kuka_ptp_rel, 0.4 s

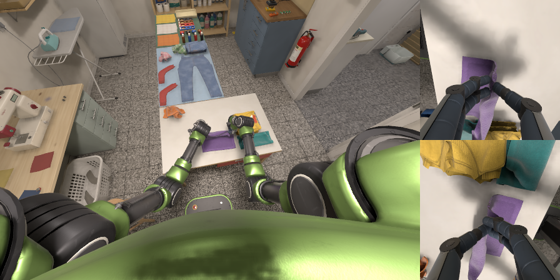R joints 6 4 89 23 -53 149, 574 -228 951, 8 5 -100, -94 -32 -10, 0, tips 0 -6 142, 12 -4 145, -12 3 145. L joints -32 14 76 -28 -54 -133, 572 -33 950, 8 -5 -100, 99 8 8, 1, tips 0 12 145, 12 -7 148, -12 -5 147. Torso joints 817. Base. Head -9 63. Camera 97 -11 1803, 45 -7 -89, -15 -99 0

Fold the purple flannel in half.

R: PTP_REL {A1 -0.38, A2 4.64, A3 -8.70, A4 0.41, A5 2.40, A6 -0.95}
L: PTP_REL {A1 1.51, A2 4.75, A3 -10.03, A4 -0.14, A5 4.44, A6 0.82}
L: GRIP(0.0)
